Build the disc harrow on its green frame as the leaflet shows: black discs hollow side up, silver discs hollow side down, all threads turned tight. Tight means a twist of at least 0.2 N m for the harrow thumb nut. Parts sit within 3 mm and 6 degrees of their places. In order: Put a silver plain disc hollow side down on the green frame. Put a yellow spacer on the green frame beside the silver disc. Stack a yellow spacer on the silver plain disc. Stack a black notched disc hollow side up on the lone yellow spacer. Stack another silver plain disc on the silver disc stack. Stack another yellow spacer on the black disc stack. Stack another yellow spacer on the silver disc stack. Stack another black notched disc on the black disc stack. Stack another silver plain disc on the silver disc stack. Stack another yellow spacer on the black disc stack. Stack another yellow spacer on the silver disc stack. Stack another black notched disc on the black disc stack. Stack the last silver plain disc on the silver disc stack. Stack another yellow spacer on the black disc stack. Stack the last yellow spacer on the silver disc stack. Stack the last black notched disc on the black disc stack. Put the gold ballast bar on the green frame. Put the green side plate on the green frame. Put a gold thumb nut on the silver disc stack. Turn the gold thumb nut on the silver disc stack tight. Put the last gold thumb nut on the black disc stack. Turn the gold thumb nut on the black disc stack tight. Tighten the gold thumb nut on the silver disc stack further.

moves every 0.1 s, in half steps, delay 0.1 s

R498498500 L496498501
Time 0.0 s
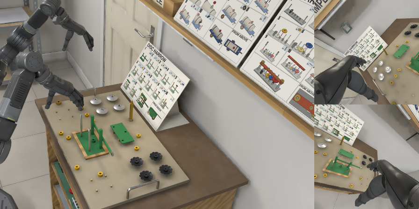C534 R438714551500600500597500523096t515488623i521606624m504606625r487607622l472604602e390719493 L435703648500600500403500477096t515512623i521394624m504394625r487393622l472396602e363709672

B501497502
B504489506
R498498499 B509478511
B513467516
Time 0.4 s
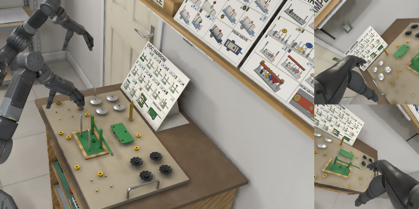C534 R440714551500600500597500524096t515488623i521606624m504606625r487607622l472604602e392719492 L435703648500600500403500476096t515512623i521394624m504394625r487393622l472396602e363709671

B517459521
B520452525
B522446528
B524443530
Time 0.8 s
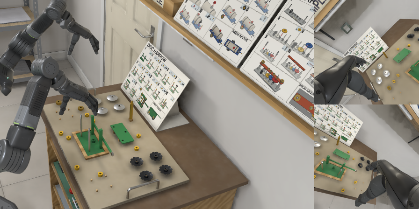C534 R452714545500600500596500529096t515488623i521606624m504606625r487607622l472604602e409719483 L442703640500600500404500470096t515512623i521394624m504394625r487393622l472396602e369709659

B525441531
B524441530
B523444529
B521449527
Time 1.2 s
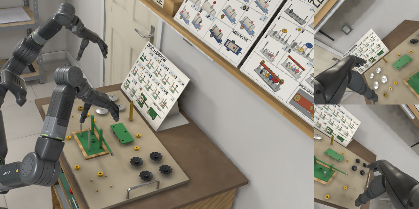C534 R472714537500600500592500538096t515488623i521606624m504606625r487607622l472604602e434719472 L453703631500600500408500462096t515512623i521394624m504394625r487393622l472396602e378709644

B518456523
B515464519
B511473514
B506483509
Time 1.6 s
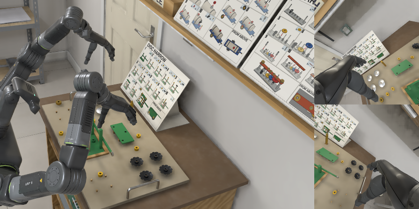C534 R489714532500600500589500545096t515488623i521606624m504606625r487607622l472604602e454719465 L463703625500600500411500455096t515512623i521394624m504394625r487393622l472396602e386709632

hold
hold
L495498503
hold
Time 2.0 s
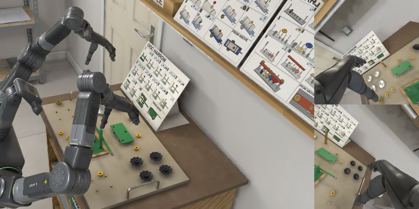C534 R490714532500600500589500546096t515488623i521606624m504606625r487607622l472604602e459718464 L463703624500600500411500454096t515512623i521394624m504394625r487393622l472396602e387709630

hold
hold
hold
hold
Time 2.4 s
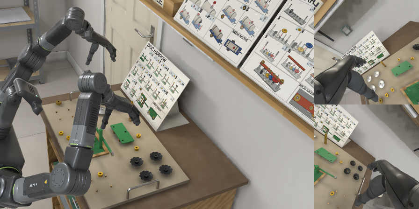C534 R491714531500600500589500546096t515488623i521606624m504606625r487607622l472604602e459719464 L464703624500600500411500454096t515512623i521394624m504394625r487393622l472396602e388709629

hold
hold
hold
R496492499 L496492499
R491478498e503490505 L491478498e509494496
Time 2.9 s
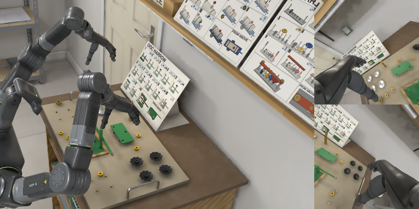C534 R490714531500600500589500546096t515488623i521606624m504606625r487607622l472604602e459719463 L463703624500600500411500454096t515512623i521394624m504394625r487393622l472396602e388709630

R489462497501500498500e503478505 L488462495501500498500e511484495
R489450497e499464504 L488450495e508470490
R493448498e496458507 L491446498e510464481
R496440501e492450510 L496440501e507454471
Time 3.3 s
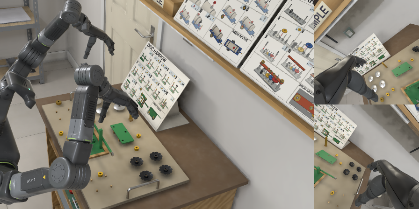C534 R489705530501600501589499546096t515488623i521606624m504606625r487607622l472604602e458714464 L461694623501600501411501454096t515512623i521394624m504394625r487393622l472396602e389705628

R499450502e491454506 L498450500500500500500e503458477
R499456502500500498500e490456500 L498458500e500460484
R499458502e492458500 L500460502e498462484
R498454500e490456502 L499454502e499456480
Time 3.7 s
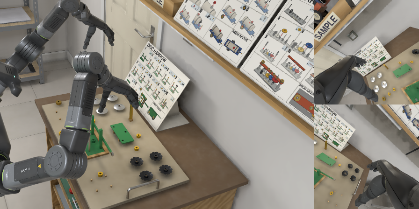C534 R488694531501600501589499546096t515488623i521606624m504606625r487607622l472604602e456703465 L461683623501600501411501454096t515512623i521394624m504394625r487393622l472396602e389695623

R498456500e490454500 L498456500e497456480
R499456502e488454503 L500456500e499456478
R500456502500500500500e491456504 L500458502e500456475
R500460502e490458502 L500462502e499460478
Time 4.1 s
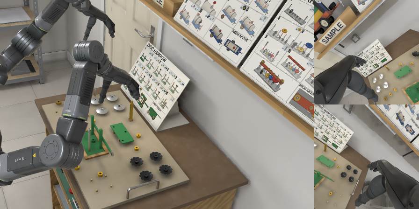C534 R489685531501600501589498546096t515488623i521606624m504606625r487607622l472604602e454693465 L462673623501600500411501454096t515512623i521394624m504394625r487393622l472396602e388685618

R500462502e490460502 L500464502e499462478
R500466502500500500500e493464504 L499466502500500500500e499462478
R499468502e495466503 L499468502e501464479
R500468502500500500500e495466503 L501470504e502466481
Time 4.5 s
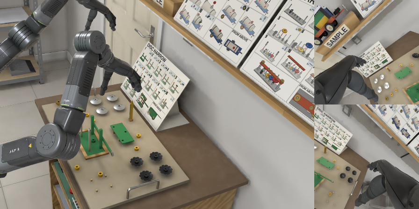C534 R489677531501600501589499546096t515488623i521606624m504606625r487607622l472604602e452684466 L462666623500600500411501454096t515512623i521394624m504394625r487393622l472396602e388676613

R501476504e496470501 L501478504500500500500e504474491
R501490504499500502500e500486502 L501492504e506490499
R500498502 L501500504500500500500e508500500
hold
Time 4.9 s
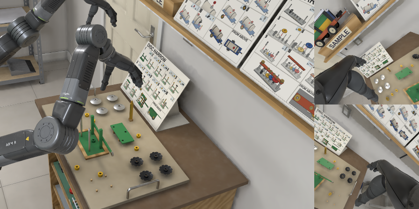C534 R490674531500600500589500546096t515488623i521606624m504606625r487607622l472604602e451679466 L463663624500600500411500454096t515512623i521394624m504394625r487393622l472396602e388671611

L496496499500500500500
hold
R494494499
Lm500502500
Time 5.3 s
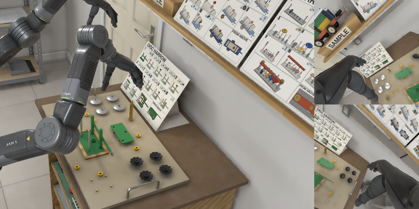C534 R491674531499600500589501546096t515488623i521606624m504606625r487607622l472604602e451679466 L464663624500600500411500454096t515512623i521394624m504394625r487393622l472396602e389672611

Li498500500m500519499r500511501l500502501
Li496500500m500544485r500542494l502524507
Li495500500m501555462r502563467l506554496
Lm502540456r503550448l507561468
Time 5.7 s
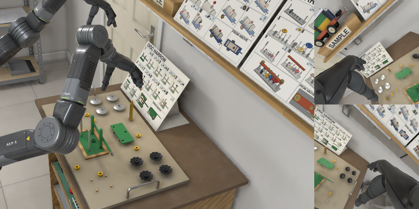C534 R490674531499600500589500546096t515488623i521606624m504606625r487607622l472604602e451679466 L463663624500600500411500454092t515512623i519394624m504417622r487410622l472403606e389672611

Li498500500l505538455
Lm501504488l501511465
Lm501501494l500500486
Lm500500495r500500495l501500495
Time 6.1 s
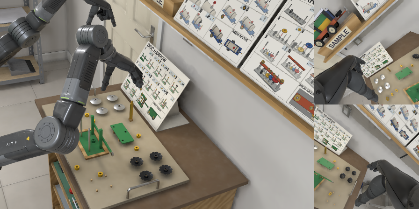C534 R490674531499600500589500546096t515488623i521606624m504606625r487607622l472604602e451679466 L463663624500600500411500454072t515512623i515395624m506456579r490460571l478462564e389672611

Rm500498500 Ll501499497
Ri498500500m500481499r500489501l500498501 Ll500499497
Ri496500500m500456485r500458494l502476507 Ll500499499
Ri495500500m502445462r502437467l506446496
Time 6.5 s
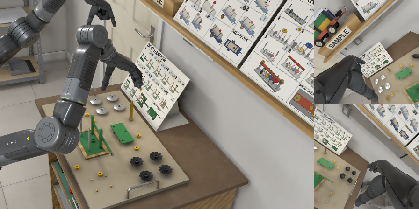C534 R490674531499600500589500546096t515488623i520606624m504594625r487599622l472602603e451679466 L463663624500600500411500454072t515512623i515394624m506456574r490460566l479461560e389672611

Rm502459456r503450448l507439468
Ri498500500m502483469l505462455
Rl501489465
Rm500499494l500500486
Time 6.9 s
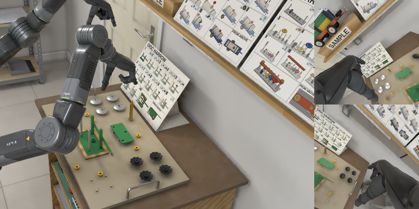C534 R490674531499600500589500546071t515488623i516605624m506544579r490540572l479537570e451679466 L463663624500600500411500454072t515512623i515394624m506456574r490460566l479461560e389672611

Ri500499500m500500496r500501495l500501494
R498508507t500506501i500494501 L497508505t500494501i500505501
R501522514502502500500t500511501i500489501e502508491 L497524513498498499500t500489501i500511501
R508546525504506501500t500512501i500486501r500500499e505516488 L500548527495494497500t500488501i500512501e500552560
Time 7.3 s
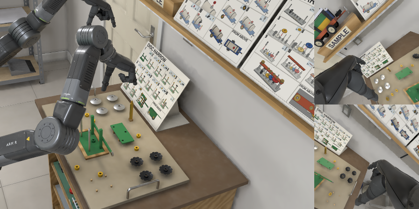C534 R490676532500600500589500546066t515491624i516601625m506544575r490541567l478539560e451679466 L463665624500600500411500454066t515509624i515398625m506456574r490460566l479461560e389672612

R511566536507508502500t500513500i500486500e514528490 L503570538495492495500t500489499i500513495e488562577
R513580544509508502500t500513500i500487500 L504584542495490495500t500489494i500513487e486570578
R513584544511510501500t500513500i500487500 L502588543492490494500t500488486i500506493e488578569
R514586542513512503500t500513500i500488500e514528499 L502590543492488492500t500497494i500503493e484580562
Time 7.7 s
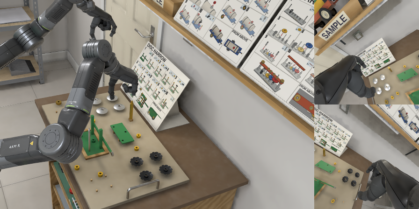C534 R494691540499600506591499541040t515508624i516583625m506544575r490540566l478539560e453685464 L465681632503600497415501448041t515492621i516417616m506456574r490460566l479461560e387685627

R514586542513512503500t500511500i500489500e516540500 L502590543492488492500t500498494i500502496
R512584542513512503500t500509500i500495500e520550507 L502586541492486492500t500498498i500503498
R514588542513512503500t500507500i500496500 L504592542490486492500t500492497i500505500m500500498r500499498l500500498
R515584544515514502500t500505499i500492499m500500499r500500499l500500499 L506588542489486490500t500499500i500501500m501500500r500499500l500500499
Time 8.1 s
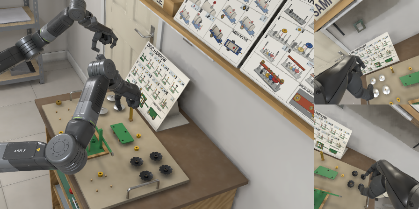C534 R497708549497599514594498533023t515520624i516572625m506544574r490540566l478539560e457694464 L466698640509599492420503440035t516488613i516419612m506456574r490460566l479461560e384703640

R514588542515514502500t499500500i499498500m501500500r500499500 L504590542490486492500t500496500i500505498m500500499r500500499l500500499
R514588542513514503500t500504499i500496499m501500500r500500499 L504590542490484492500t500493499i501507497m500500497r500500497l500500497
R514588542513514503500t501514497i501488497m500500498r500500498l501501498 L504590540491484490500t500491498i501508497l501500497
R514590542513514503500t500500501i500502500m499500500r500501500l501500501 L504592542491486490500t500505498i500494500m500500502r500500502l500500502
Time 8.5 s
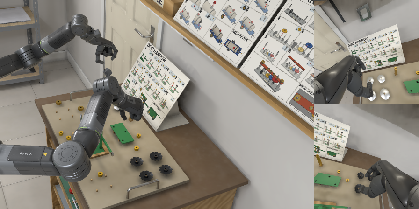C534 R501727558497597524597498523017t515524624i515568625m507543574r490540566l478539559e460703466 L468718649517598486427502432027t515482612i516425611m506456572r490460564l479461558e379718646

R514588540513512503500t500496501r500500501 L504590542492486492500t500508498i499491501r500500502l500500502
R513588538513512503500 L504590540492486492500r500500502
R513590538513512501500 L505592538492486492500r500500501l500500501
R513586536513510501500 L506592540492486492500
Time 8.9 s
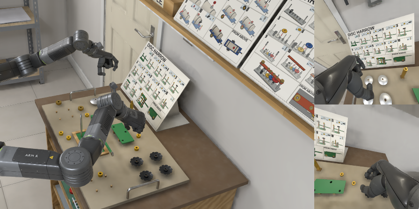C534 R505750569497594535599499512016t515525624i515569625m506543574r490540566l479539560e462714471 L470741659526595481436502423034t515486610i515420611m506456574r490460565l479461559e372732649

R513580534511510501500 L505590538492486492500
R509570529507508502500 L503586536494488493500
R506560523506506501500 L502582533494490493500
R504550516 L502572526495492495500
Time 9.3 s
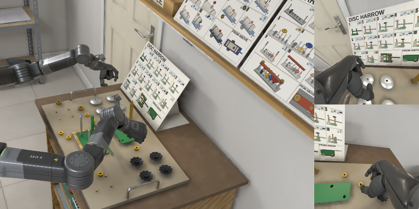C534 R507767577498591541600500506017t515524624i515569625m506543574r490540566l479539560e463723477 L472761668533592478443501418034t516487610i515419611m506456574r490460566l479461560e368743648

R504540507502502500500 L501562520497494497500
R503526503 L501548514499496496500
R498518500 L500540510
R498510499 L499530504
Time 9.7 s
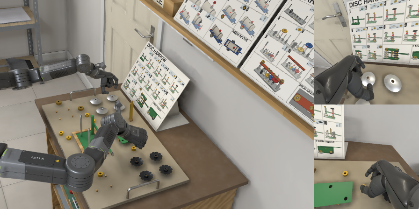C534 R508775579498591542600500505017t515524624i515569625m506543574r490540566l479539560e463728480 L473774672536591477447500415034t516487610i515419611m506456574r490460566l479461560e366749647

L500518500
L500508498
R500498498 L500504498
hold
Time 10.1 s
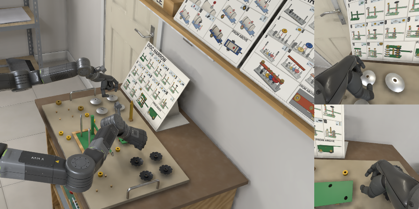C534 R508776579498591542600500505017t515524624i515569625m506543574r490540566l479539560e463729480 L473778673536591478447500415034t516487610i515419611m506456574r490460566l479461560e366751646

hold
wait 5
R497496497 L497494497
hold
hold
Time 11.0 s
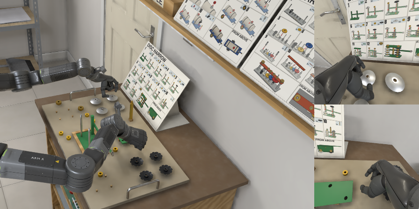C534 R508776579498591542600500505017t515524624i515569625m506543574r490540566l479539560e463729480 L473778673536591478447500415034t516487610i515419611m506456574r490460566l479461560e366751646

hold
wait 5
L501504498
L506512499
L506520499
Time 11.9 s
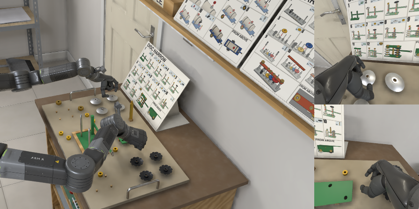C534 R508776579498591542600499505017t515524624i515569625m506543574r490540566l479539560e463729480 L473778672536591478447500415034t516487610i515419611m506456574r490460566l479461560e366752646

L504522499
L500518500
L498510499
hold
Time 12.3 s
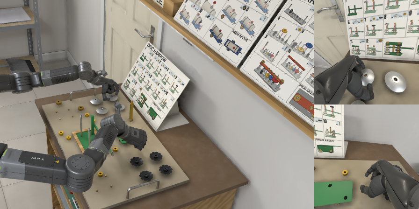C534 R508776579498591542600500505017t515524624i515569625m506543574r490540566l479539560e463729480 L474783673536591477447500415034t516487610i515419611m506456574r490460566l479461560e367753645

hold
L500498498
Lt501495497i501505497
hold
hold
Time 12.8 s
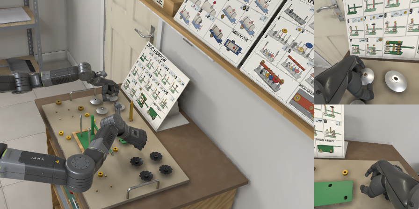C534 R508776579498591542600499505017t515524624i515569625m506543574r490540566l479539560e463729480 L474784672536591478447500415033t516486609i516420610m506456574r490460566l479461560e367754645

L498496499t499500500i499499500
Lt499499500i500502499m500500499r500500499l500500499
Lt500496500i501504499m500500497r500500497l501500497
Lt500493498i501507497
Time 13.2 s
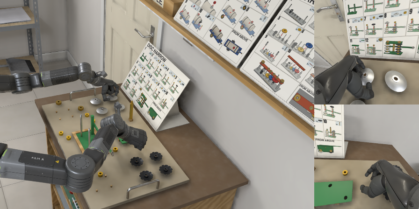C534 R508776579498591542600499505017t515524624i515569625m506543574r490540566l479539560e463729480 L474784672536591478447500415029t516484607i516422609m506456574r490460566l478461559e367754645

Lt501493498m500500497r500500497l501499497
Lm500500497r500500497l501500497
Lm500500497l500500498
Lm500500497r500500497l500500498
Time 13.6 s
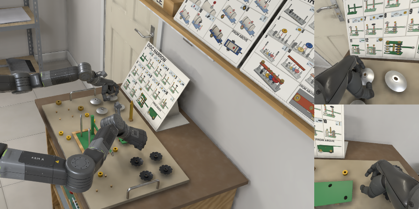C534 R508776579498591542600499505017t515524624i515569625m506543574r490540566l479539560e463729480 L474784673536591478447500415029t517483607i516422608m506456570r491460562l479460555e367754645

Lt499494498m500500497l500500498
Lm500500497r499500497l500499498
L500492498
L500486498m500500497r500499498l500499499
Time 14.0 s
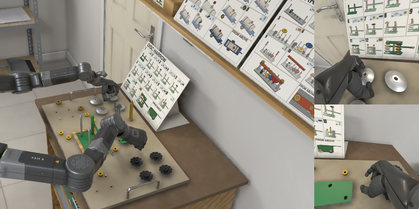C534 R508776579498591542600499505017t515524624i515569625m506543574r490540566l479539560e463729480 L474784673536591478447500415029t517483607i516422608m506456566r490460559l479460553e367754645

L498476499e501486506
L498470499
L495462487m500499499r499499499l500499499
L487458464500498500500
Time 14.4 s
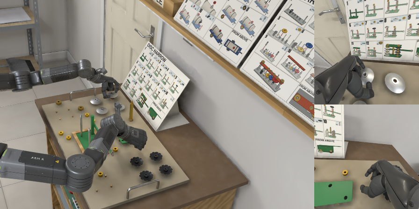C534 R508776579498591542600499505017t515524624i515569625m506543574r490540566l479539560e463729480 L474779672536591478447500415029t516483607i516422608m506456563r490459557l479459552e367751646

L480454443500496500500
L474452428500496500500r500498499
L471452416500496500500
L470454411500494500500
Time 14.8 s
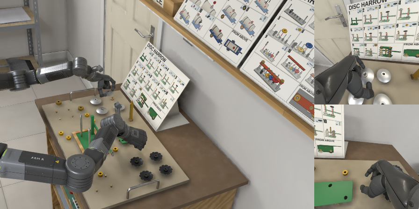C534 R508776579498591542600500505017t515524624i515569625m506543574r490540566l479539560e463729480 L470771662537590479449501414029t516483607i516422608m506455563r490458556l478458551e364752647

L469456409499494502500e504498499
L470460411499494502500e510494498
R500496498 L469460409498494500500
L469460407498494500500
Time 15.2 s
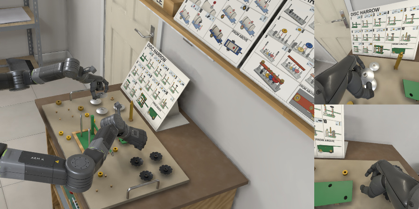C534 R508776579498591542600500505017t515524624i515569625m506543574r490540566l479539560e463729480 L464762643538591481453501412029t516483607i516422608m506455563r490457556l478458551e363752647

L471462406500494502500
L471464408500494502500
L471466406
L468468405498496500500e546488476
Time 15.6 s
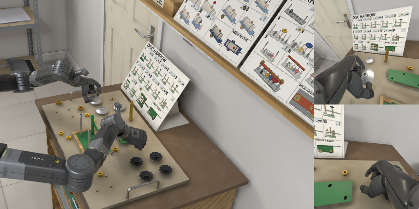C534 R508776578498591542600500505017t515524624i515569625m506543574r490540566l479539560e463729480 L457754621539590482458501409029t516483607i516422608m506455563r490457556l478458551e369752644

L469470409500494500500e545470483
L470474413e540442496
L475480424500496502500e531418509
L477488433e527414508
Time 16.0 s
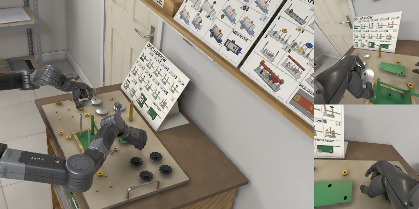C534 R508776578498591542600500505017t515524624i515569625m506543574r490540566l479539560e463729480 L451749605540590484461501408029t516483607i516422608m506455563r490457556l478458551e378745641

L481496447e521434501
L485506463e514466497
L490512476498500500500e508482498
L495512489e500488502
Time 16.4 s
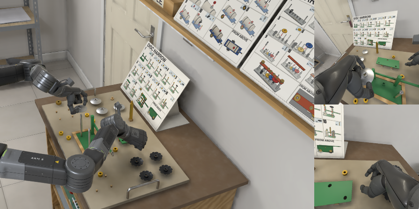C534 R508776578498591542600500505017t515524624i515569625m506543574r490540566l479539560e463729480 L447749593539591485462501407029t516483607i516422608m506455563r490457556l478458551e383732641

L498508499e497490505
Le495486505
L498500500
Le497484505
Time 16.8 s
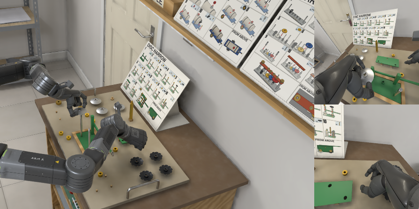C534 R508776578498591542600500505017t515524624i515569625m506543574r490540566l479539560e463729480 L447750592540590484462500407029t516483607i516422608m506455563r490457556l478458551e382729642

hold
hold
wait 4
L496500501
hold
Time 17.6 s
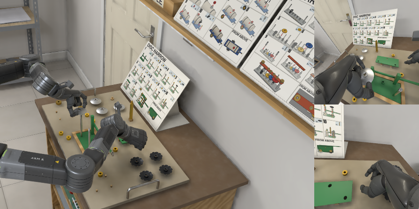C534 R508776578498591542600500505017t515524624i515569625m506543574r490540566l479539560e463729480 L447751592539591484462500407029t516483607i516422608m506455563r490457556l478458551e382727643

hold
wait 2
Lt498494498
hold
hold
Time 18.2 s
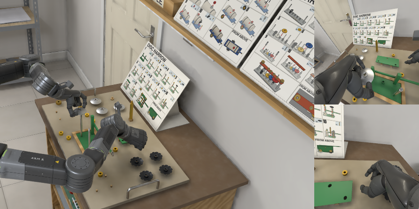C534 R508776578498591542600500505017t515524624i515569625m506543574r490540566l479539560e463729480 L447751592539591484462500407029t516483607i516422608m506455563r490457556l478458551e382727643

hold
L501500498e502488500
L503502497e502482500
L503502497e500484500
